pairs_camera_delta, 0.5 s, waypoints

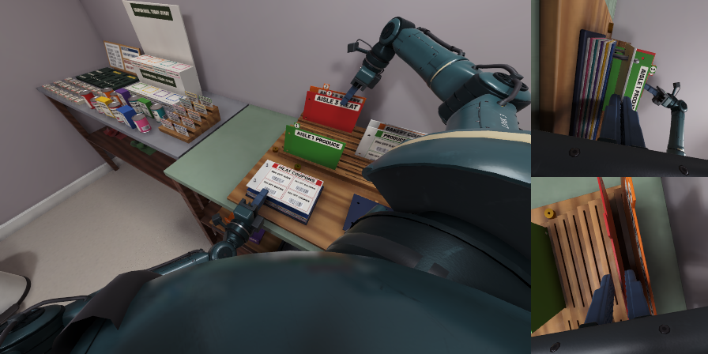R 287 -276 651, -30 49 82, 50 -65 57, 16. L -5 52 555, 48 -66 58, 0 -66 -75, 2. Base. Head -35 49. Camera 515, 0 -66 -75

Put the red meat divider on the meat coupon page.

R: position x=+0 y=+3 z=+3 rotation rx=+0.1 ry=+0.4 rz=-0.3 grip=-16 | L: position x=+0 y=+0 z=+0 grip=+16 | base forward=+0 left=+0 turn_left=+0.0
